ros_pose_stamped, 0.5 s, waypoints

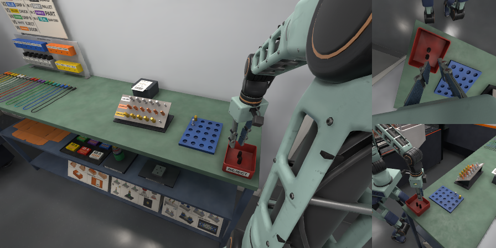R 400 -128 100, 1 1 -100, -15 99 1, 27. Base. Camera 3 123 561, 74 -11 -66, -15 -99 0
pose: {position: {x: 0.4001, y: -0.1276, z: 0.0996}, orientation: {x: -0.075, y: 0.997, z: 0.005, w: 0.004}}
gripper: {position: 0.0267}
base: {forward: 0.0000, left: 0.0000, turn_left: 0.000}

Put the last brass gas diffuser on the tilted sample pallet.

pose: {position: {x: 0.5695, y: -0.0505, z: 0.1159}, orientation: {x: -0.079, y: 0.997, z: 0.005, w: 0.000}}
base: {forward: 0.0001, left: -0.0002, turn_left: 0.000}
